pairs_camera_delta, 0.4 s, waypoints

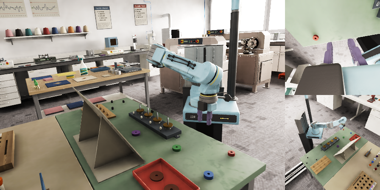R 266 107 804, 8 95 29, -52 -21 82, 36. Base. Camera 481, -8 -95 -29

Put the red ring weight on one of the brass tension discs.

position x=-2 y=+0 z=+1 rotation rx=+0.0 ry=+0.1 rz=+0.0 | base forward=+24 left=+28 turn_left=-0.1
